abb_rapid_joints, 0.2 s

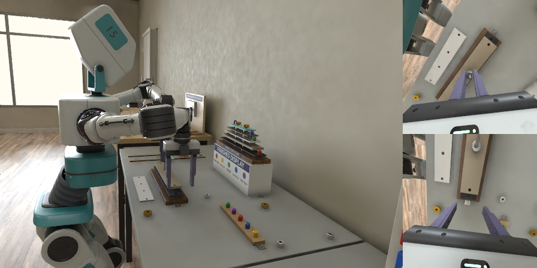R joints 118 66 -113 130 -80 85 -24, 339 -263 87, 0 0 -100, 100 -8 0, 79. L joints 110 10 -97 104 -72 82 41, 352 -22 116, 1 0 -100, 77 64 0, 21. Torso joints 304. Base. Camera -3 -1174 477, 41 89 -20, 91 -41 4
T_ROB_R: MoveAbsJ [118.0,65.8,-113.3,130.3,-79.7,84.9,-23.6], vmax, fine, tool0;
T_ROB_R: g_MoveTo 78.9;
T_ROB_L: MoveAbsJ [109.8,10.1,-97.2,104.4,-72.2,82.0,41.4], vmax, fine, tool0;
T_ROB_L: g_MoveTo 21.0;
Set_torso [304.0];
Set_base [0.0,0.0,0.0];

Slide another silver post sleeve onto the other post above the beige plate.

T_ROB_L: MoveAbsJ [107.5,9.8,-99.3,105.3,-75.1,79.6,42.3], vmax, fine, tool0;
T_ROB_L: g_MoveTo 0.0;
Set_base [0.1,0.0,0.0];
